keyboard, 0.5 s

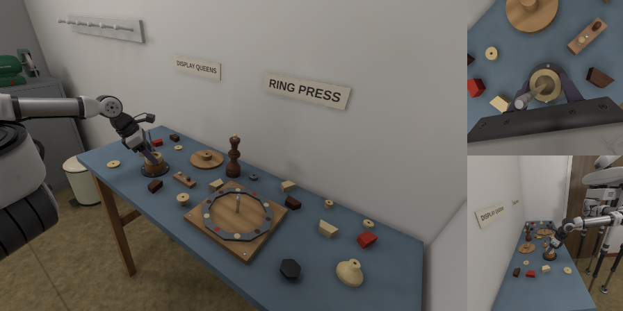R -273 439 693, 43 88 18, 37 0 -93, 57. Base. Camera 498, 2 52 85, 100 -5 0

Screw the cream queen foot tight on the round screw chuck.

> e31 x10
